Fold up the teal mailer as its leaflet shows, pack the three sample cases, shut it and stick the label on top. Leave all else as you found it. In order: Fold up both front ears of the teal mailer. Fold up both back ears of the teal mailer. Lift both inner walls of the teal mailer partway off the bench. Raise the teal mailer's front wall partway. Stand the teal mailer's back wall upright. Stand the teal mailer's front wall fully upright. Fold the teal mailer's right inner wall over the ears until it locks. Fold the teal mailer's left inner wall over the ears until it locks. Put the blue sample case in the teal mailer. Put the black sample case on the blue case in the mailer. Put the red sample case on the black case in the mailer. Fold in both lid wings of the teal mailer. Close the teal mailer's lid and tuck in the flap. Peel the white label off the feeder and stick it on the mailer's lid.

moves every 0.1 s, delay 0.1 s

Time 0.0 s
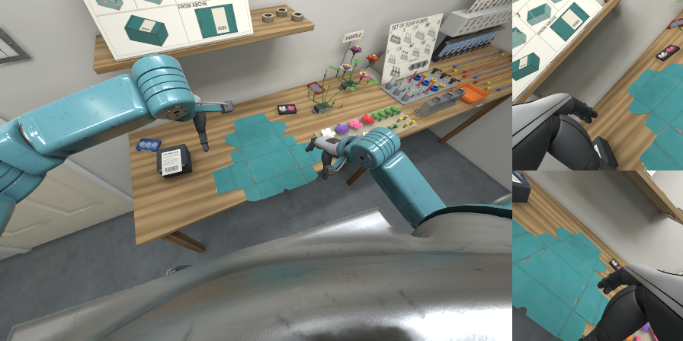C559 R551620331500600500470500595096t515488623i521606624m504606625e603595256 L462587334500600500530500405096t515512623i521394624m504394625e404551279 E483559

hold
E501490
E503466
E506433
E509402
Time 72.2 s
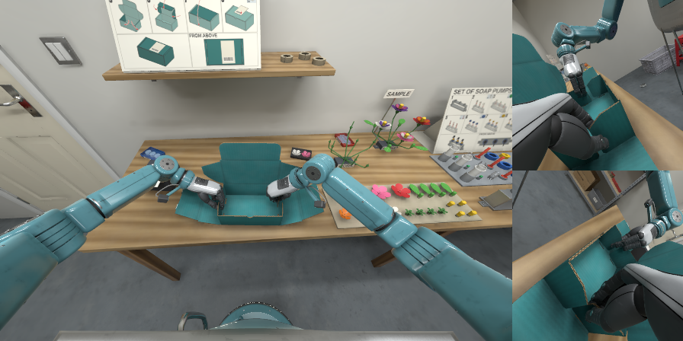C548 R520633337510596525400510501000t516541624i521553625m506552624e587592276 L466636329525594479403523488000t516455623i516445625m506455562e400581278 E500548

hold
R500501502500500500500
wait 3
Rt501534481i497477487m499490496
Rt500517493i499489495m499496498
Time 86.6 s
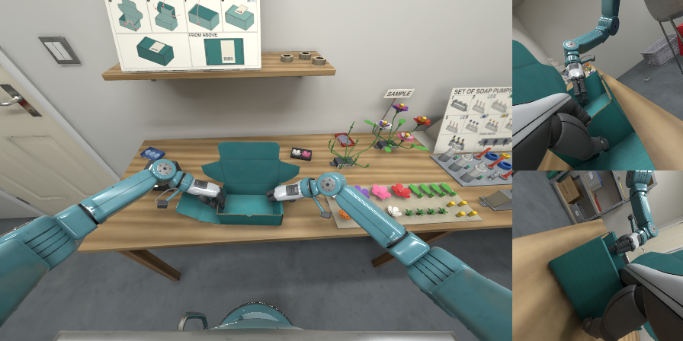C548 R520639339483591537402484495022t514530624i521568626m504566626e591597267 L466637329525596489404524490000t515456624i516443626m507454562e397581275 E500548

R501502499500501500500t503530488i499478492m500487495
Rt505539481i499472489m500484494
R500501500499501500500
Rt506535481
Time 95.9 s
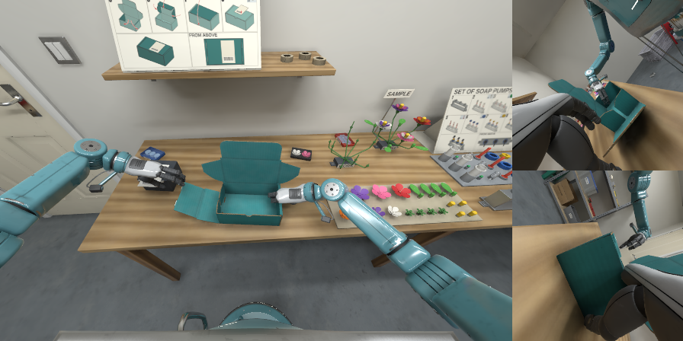C548 R520641340473586543404475491008t514535623i521558624m505558624e591599264 L424617340540590515409539509063t515493624i521414626m504416625e386572270 E500548

L484513502500501495500t500496500i500504500m500504500
L491515502500501496500t500497500i500503500
L497515502500501497500t500496500
L500514502499500498500t500498500i500503500
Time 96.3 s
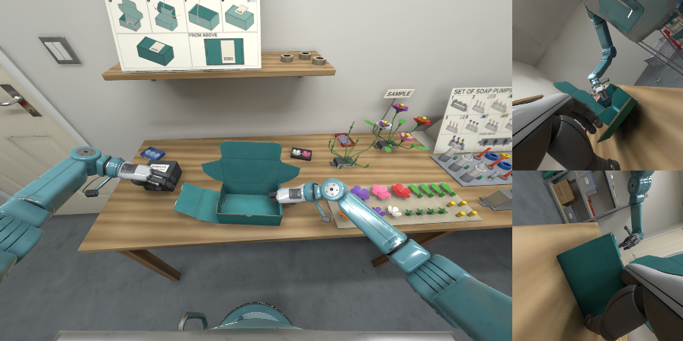C548 R520641340473586543404475491008t514535623i521558624m505558624e591599264 L419622340547587514412546511051t515487624i521421626m505421625e391573275 E500548

L502515501499500499500t500494499i500505499m500503499
L502515501500500499500t500499500i500499500m500501500
L502515501500500498500i500498500
L503514501
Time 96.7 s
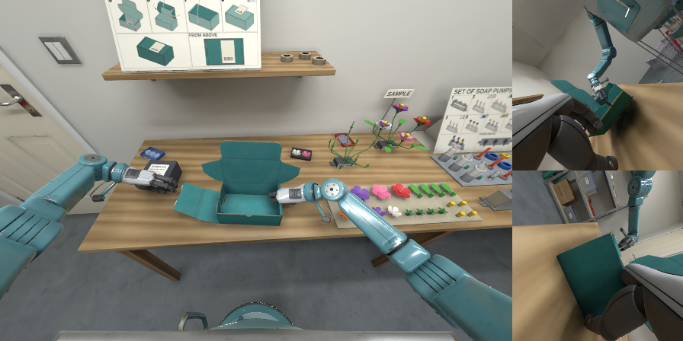C548 R520641340473586543404475491008t514535623i521558624m505558624e591599264 L419628340550586514413549511046t515483624i521423625m505423625e396575279 E500548

L503514501501499500500
L506510500
L514502500499501499500
L521493500499502497500
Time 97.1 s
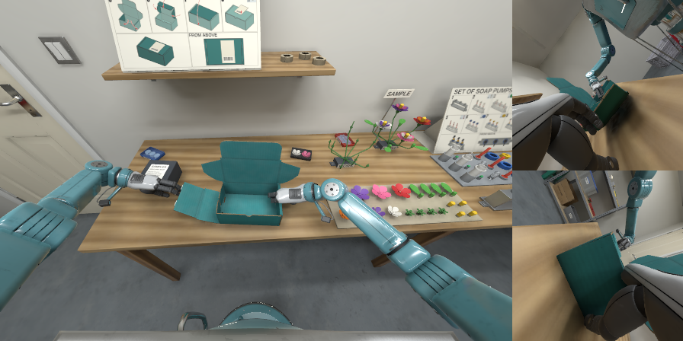C548 R520641340473586543404475491008t514535623i521558624m505558624e591599264 L422632340550585515414549510048t515485624i521422625m505422625e397577279 E500548

L525487500499501496500
L525484500499501495500e491502490
L526481500500501494500m499499500e494501493
L529482501500501493500e498503495
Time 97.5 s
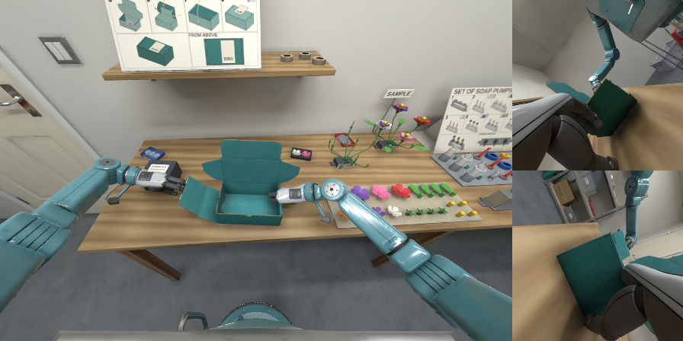C548 R520641340473586543404475491008t514535623i521558624m505558624e591599264 L432626340556582513417554512048t515485624i521422625m505422625e395578275 E500548

L530485500500501491500
L531490500499502490500
L533493500499502490500
L534497500500502491500
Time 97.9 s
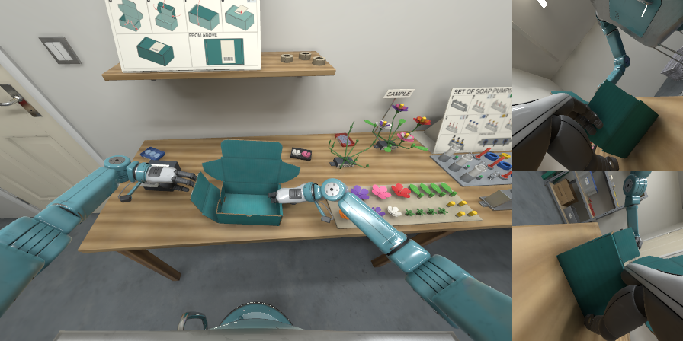C548 R520641340473586543404475491008t514535623i521558624m505558624e591599264 L445620340566575511425564513048t515485624i521422625m504422625e397582275 E500548

L535500500500501493500m501500500
L534503500500501495500
L532506500500500498500
L526507500
